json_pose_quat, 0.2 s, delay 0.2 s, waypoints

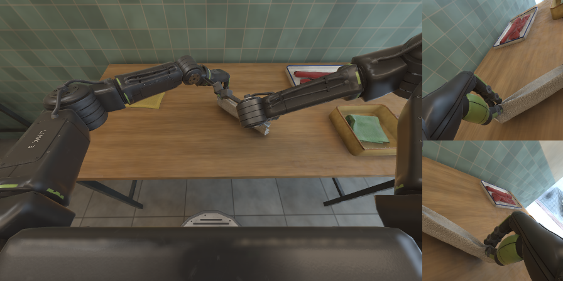R 475 -190 100, 21 -15 -97, 69 -68 25, 1, tips 12 34 125, 23 48 125, 6 51 126, -10 43 56, -22 42 51. L 611 -53 99, 14 -19 -97, -69 68 -24, 0, tips 19 -33 125, 25 -49 125, 6 -49 125, -10 -43 56, -22 -42 51. Base. Head 0 57. Camera 94 -1 542, 54 0 -84, 0 -100 0
{"right": {"position": [0.475, -0.190, 0.100], "rotation": [0.111, 0.914, 0.384, 0.066], "gripper": 0.001, "thumb": [0.012, 0.034, 0.125], "index": [0.023, 0.048, 0.125], "middle": [0.006, 0.051, 0.126], "ring": [-0.010, 0.043, 0.056], "little": [-0.022, 0.042, 0.051]}, "left": {"position": [0.611, -0.053, 0.099], "rotation": [0.027, -0.381, 0.917, -0.117], "gripper": 0.000, "thumb": [0.019, -0.033, 0.125], "index": [0.025, -0.049, 0.125], "middle": [0.006, -0.049, 0.125], "ring": [-0.010, -0.043, 0.056], "little": [-0.022, -0.042, 0.051]}, "base": [0.000, 0.000, 0.000], "head": [-0.002, 0.999]}

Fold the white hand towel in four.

{"right": {"position": [0.468, -0.182, 0.095], "rotation": [0.116, 0.913, 0.384, 0.068], "gripper": 0.000, "thumb": [0.017, 0.056, 0.117], "index": [0.020, 0.038, 0.121], "middle": [0.005, 0.043, 0.122], "ring": [-0.011, 0.042, 0.056], "little": [-0.021, 0.041, 0.052]}, "left": {"position": [0.604, -0.046, 0.093], "rotation": [0.029, -0.376, 0.918, -0.122], "thumb": [0.017, -0.054, 0.118], "index": [0.021, -0.039, 0.122], "middle": [0.005, -0.041, 0.121], "little": [-0.021, -0.041, 0.052]}, "base": [0.000, -0.001, 0.000], "head": [-0.010, 0.996]}
